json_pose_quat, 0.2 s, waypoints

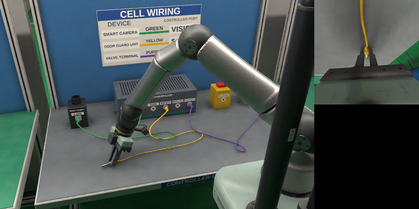R 378 505 817, -11 41 -91, -96 -27 0, 14. Base. Camera -516 529 1558, 85 -19 -49, -23 -97 -1
{"arm": {"position": [0.378, 0.505, 0.817], "rotation": [0.132, -0.779, 0.588, 0.173], "gripper": 0.014}, "base": [0.000, 0.000, 0.000]}

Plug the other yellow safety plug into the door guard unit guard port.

{"arm": {"position": [0.379, 0.502, 0.829], "gripper": 0.000}}
